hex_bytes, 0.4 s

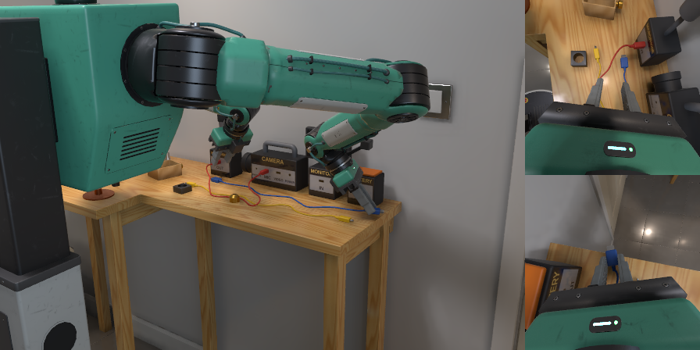R 260 506 1320, 56 81 -16, -27 0 -96, 20. L -129 440 1555, -35 80 48, 81 0 59, 35. Base. Camera 1396, -1 30 95, 100 2 0

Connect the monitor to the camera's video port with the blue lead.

A39AA596B80A7F9800FFF54B97865784581477DAED800800800
